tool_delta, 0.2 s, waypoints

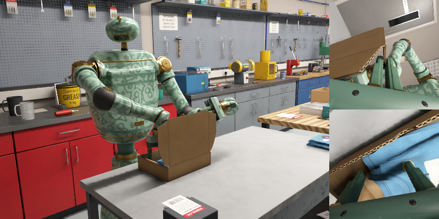R -46 494 1295, -7 99 -7, 90 10 42, 78. L 157 275 1318, -76 -1 -65, -33 -86 40, 6. Base. Camera 525, -1 19 98, 100 4 0

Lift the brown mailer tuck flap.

R500500500500500500500 L500503500500500484507 B500500500
